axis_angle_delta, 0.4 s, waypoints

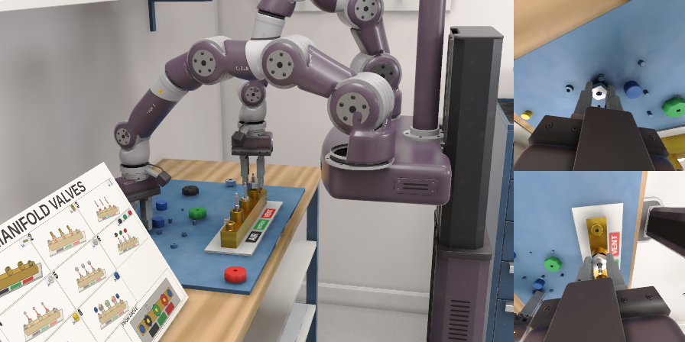R 342 -78 99, 0 0 -100, -100 -10 0, 27. L 571 93 31, 0 0 -100, -54 -84 0, 27. Base. Camera -32 1356 590, 23 -93 -30, -97 -24 -2

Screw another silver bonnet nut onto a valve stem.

right position: 0.0 0.0 0.0; rotation: 0.00 0.00 -1.00 48.9; gripper: 2.1
left position: 0.0 0.0 0.0; rotation: 0.01 -1.00 0.06 0.1; gripper: 2.3
base: 0.0 0.0 0.0
